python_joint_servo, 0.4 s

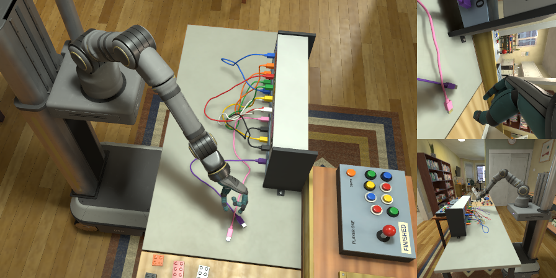R joints 32 46 -4 92 24 -8 -69, 512 -362 120, -3 -60 -80, 100 -5 0, 17, tips 13 19 104, 13 60 105, 6 37 62. Torso joints 583. Base. Camera 491 -824 1262, -6 51 -86, 99 12 0
arm.servo_j([0.556, 0.809, -0.071, 1.604, 0.421, -0.145, -1.198])
arm.gripper.move(0.017)
arm.move_thumb(0.013, 0.019, 0.104)
arm.move_index(0.013, 0.060, 0.105)
arm.move_middle(0.006, 0.037, 0.062)
torso.move(0.583)
base.move(0.000, 0.000, 0.000)

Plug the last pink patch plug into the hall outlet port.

arm.servo_j([0.509, 0.971, -0.165, 1.462, 0.513, -0.155, -1.167])
arm.move_thumb(0.013, 0.019, 0.105)
